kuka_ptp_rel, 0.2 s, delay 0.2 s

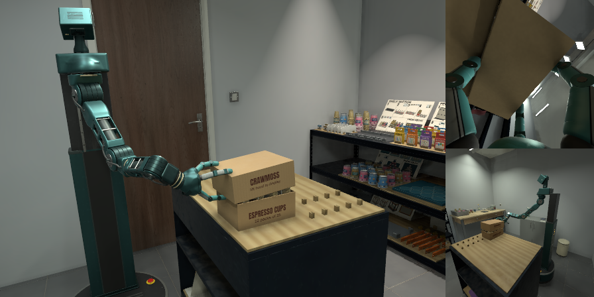R joints -19 40 60 47 -83 -70, 560 396 190, -1 100 -1, 0 1 100, 122, tips 0 -80 151, 55 32 153, -55 32 153. Torso joints 678. Base. Camera 1561 -30 534, -90 39 -22, 41 91 -5

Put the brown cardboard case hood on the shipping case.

GRIP(106.8)
SET_index({index_x 0.0, index_y 0.0, index_z 0.8})
